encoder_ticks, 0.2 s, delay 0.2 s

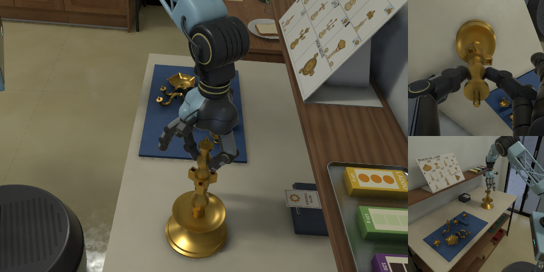R joints 18 46 -44 86 34 62 169, 581 -538 265, -1 0 -100, -52 85 0, 24, tips 0 -24 175, 30 94 176, 0 23 177, -30 98 175. Torso joints 564. Camera 301 -1159 906, 31 70 -65, 94 -34 8
2253,2577,1543,3024,2440,2758,3966,24,0,-24,175,30,94,176,0,23,177,-30,98,175,564

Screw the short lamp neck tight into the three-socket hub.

2264,2569,1561,3027,2424,2749,3892,27,0,-25,175,30,95,176,0,24,178,-30,99,175,564
